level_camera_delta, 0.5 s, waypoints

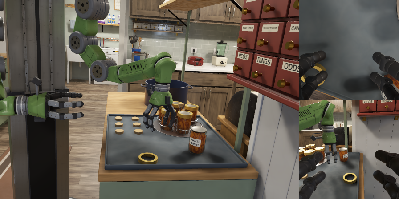R -214 249 782, 96 0 27, 27 0 -96, 81, tips 18 -48 146, 18 48 146, -18 48 146, -18 -49 147. L 64 376 975, 0 100 1, 83 -1 56, 72, tips 18 44 146, 18 -44 147, -18 -44 147, -18 44 147. Base. Camera 485, 2 27 96, 100 -7 0

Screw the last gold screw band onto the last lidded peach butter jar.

R500500500500500500499t500500500i500501500m500501500r500500500 L460550376498545501499t500500500i500500500m500500500r500501500 B500500500
